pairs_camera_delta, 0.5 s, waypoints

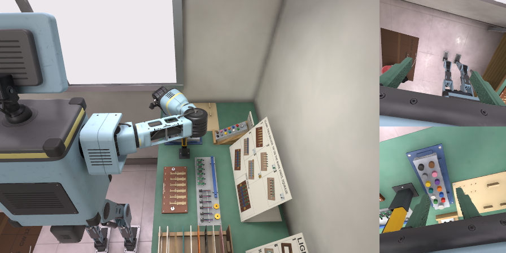R -88 -27 1344, 26 61 75, -2 -78 63, 50. L -804 -271 1089, 0 63 77, 100 -2 1, 110. Base. Camera 1146, 0 -64 -77

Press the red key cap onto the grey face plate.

done
